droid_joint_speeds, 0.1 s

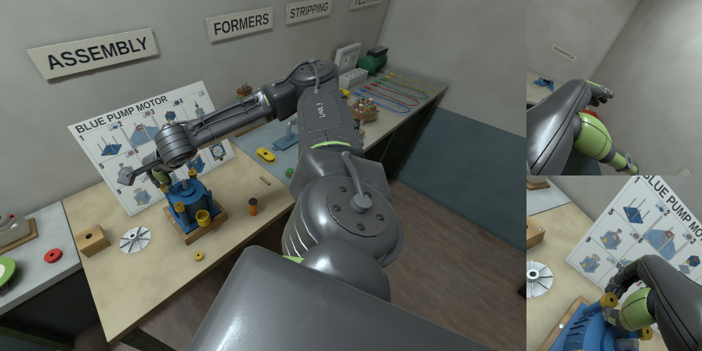R joints 100 73 -114 120 43 -61 78, 477 -339 964, 7 -2 -100, 96 -25 7, 16, tips 15 30 124, 23 62 125, 6 61 126, -10 43 56, -22 42 51. L joints 13 109 27 136 43 -73 150, 433 335 1411, 95 -26 -16, -30 -91 -29, 96, tips 15 12 123, 21 -106 124, 4 -106 125, -13 -107 122, -28 -104 102. Torso joints 457. Base. Head -65 45. Camera 56 -74 1428, 30 -64 -71, -91 -43 0

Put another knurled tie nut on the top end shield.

[-0.26, -0.77, 0.30, -0.28, 0.30, -1.58, 1.85, 0.99, 0.000, 0.000, 0.000, 0.000, 0.000, 0.000, 0.000, 0.000, 0.000, 0.000, 0.000, 0.000, 0.000, 0.000, 0.000, 0.00, 0.00, 0.00, 0.00, 0.00, 0.00, 0.00, 0.00, 0.000, 0.000, 0.000, 0.000, 0.000, 0.000, 0.000, 0.000, 0.000, 0.000, 0.000, 0.000, 0.000, 0.000, 0.000, 0.000, 0.000, 0.000, 0.00, 0.00, 0.00]
